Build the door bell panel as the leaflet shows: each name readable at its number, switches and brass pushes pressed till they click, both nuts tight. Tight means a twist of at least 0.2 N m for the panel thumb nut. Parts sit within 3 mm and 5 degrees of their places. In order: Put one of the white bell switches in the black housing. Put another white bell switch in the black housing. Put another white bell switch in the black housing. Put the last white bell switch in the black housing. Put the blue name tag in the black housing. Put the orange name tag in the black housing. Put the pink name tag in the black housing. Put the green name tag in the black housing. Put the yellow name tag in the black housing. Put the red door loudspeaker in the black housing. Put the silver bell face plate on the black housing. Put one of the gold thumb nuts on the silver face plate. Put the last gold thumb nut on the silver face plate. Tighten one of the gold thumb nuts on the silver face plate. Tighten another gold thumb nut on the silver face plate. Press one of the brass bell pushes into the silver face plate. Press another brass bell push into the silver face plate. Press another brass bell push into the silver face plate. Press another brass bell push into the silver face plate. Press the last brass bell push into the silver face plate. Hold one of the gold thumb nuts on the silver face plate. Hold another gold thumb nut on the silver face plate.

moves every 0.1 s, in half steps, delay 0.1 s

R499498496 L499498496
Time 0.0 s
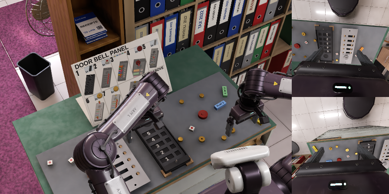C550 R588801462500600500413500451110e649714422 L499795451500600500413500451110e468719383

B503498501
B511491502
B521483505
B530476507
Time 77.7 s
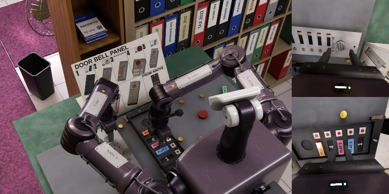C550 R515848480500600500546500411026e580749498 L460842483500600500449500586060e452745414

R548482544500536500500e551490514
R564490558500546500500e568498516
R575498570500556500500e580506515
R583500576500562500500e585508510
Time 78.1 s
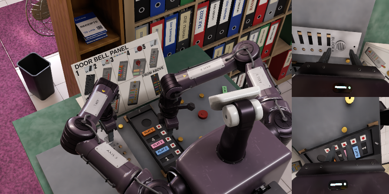C550 R528845493500600500513500401033e596748501 L460842483500600500449500586060e452744415

R585498578500564500500e583506504
R588498579500564500500e582504498
R588500579500564500500
R585498578500566500500
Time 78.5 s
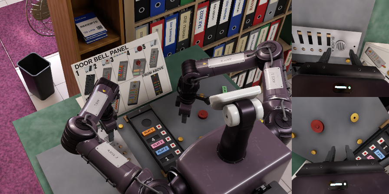C550 R550845513500600500458500409033e616749501 L461842483500600500449500586060e452745414

R584498578500566500500
R584498580502564500500
R586498579501564498500e536502489
R585498578500564500500e531498490
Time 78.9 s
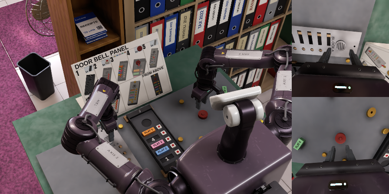C550 R567845529500600500423500436033e629751498 L461842483500600500449500586060e452745414

R583496576500564500500
R583498574502562500500
R575500570502558500500
R563496561500550500500
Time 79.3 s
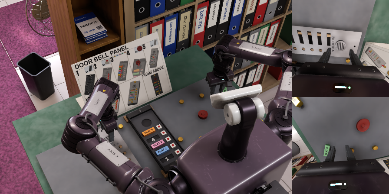C550 R587845548500600500401500484033e634752496 L461842484500600500449500586060e452744415

R551498547500540500500
R534498531502528500500
R520496516502516500500
R510496506
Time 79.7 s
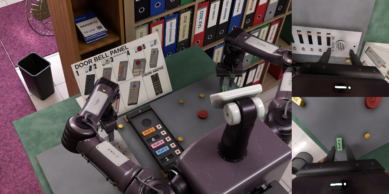C550 R593845555499600500400499502033e634753496 L461842484500600500449500586060e452744415

R502498500500502500500
hold
hold
hold
hold
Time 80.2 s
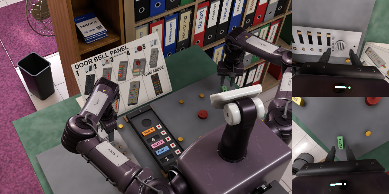C550 R594845555499600500400499503033e633753496 L461842484500600500449500586060e452744415

R499496494
R498496492
R499496494
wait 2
R499510496
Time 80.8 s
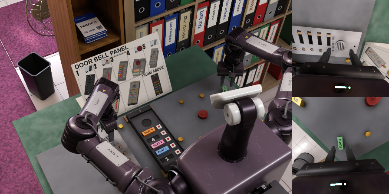C550 R594845554499600500400499503033e634753496 L461842483500600500449500586060e452744415

R499522496
R499530496
R500532498
R501534498
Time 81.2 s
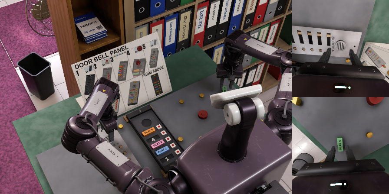C550 R593851554500600500400500503033e632756496 L461842484500600500449500586060e452744415

R499532496502500500467
R499520496
R499508496
hold
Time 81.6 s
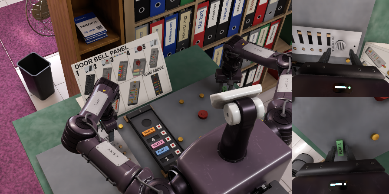C550 R593857555500600500400500503033e631758497 L461842484500600500449500586060e452744415

hold
hold
hold
hold
R501478498
